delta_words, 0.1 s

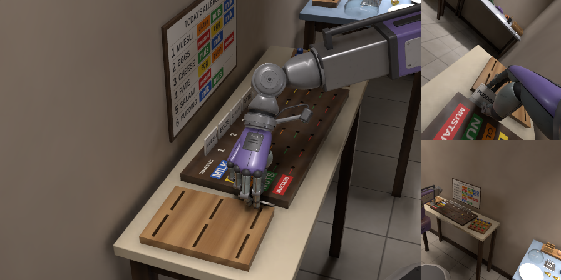R 78 704 899, 0 100 0, -38 0 -93, 31, tips 15 24 122, 24 71 123, 7 70 123, -9 31 78, -18 32 70. Base. Camera 742, -1 54 84, 100 2 0

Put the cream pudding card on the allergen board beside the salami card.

R right 2 up 5 away 5 close 1t500500500i500500499m499500500r500500500l500501500 B500500500
